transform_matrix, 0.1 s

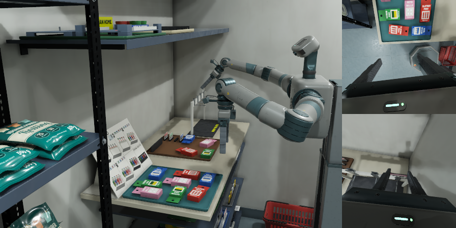R 714 -746 296, 66 -5 -75, -8 -100 0, 59. L 443 458 268, 0 0 -100, 0 -100 0, 128. Base. Camera 333 1854 788, 23 -94 -26, -97 -24 -2
right matrix: 0.746 -0.076 0.661 0.714 -0.060 -0.997 -0.047 -0.746 0.663 -0.005 -0.749 0.296; gripper: 0.059
left matrix: 1.000 0.002 -0.002 0.443 0.002 -1.000 0.000 0.458 -0.002 0.000 -1.000 0.268; gripper: 0.128
base: 0.000 0.000 0.000

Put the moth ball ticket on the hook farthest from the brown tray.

right matrix: 0.747 -0.076 0.661 0.714 -0.060 -0.997 -0.046 -0.747 0.663 -0.005 -0.749 0.293; gripper: 0.077
left matrix: 1.000 0.002 -0.002 0.443 0.002 -1.000 -0.001 0.458 -0.002 0.001 -1.000 0.268
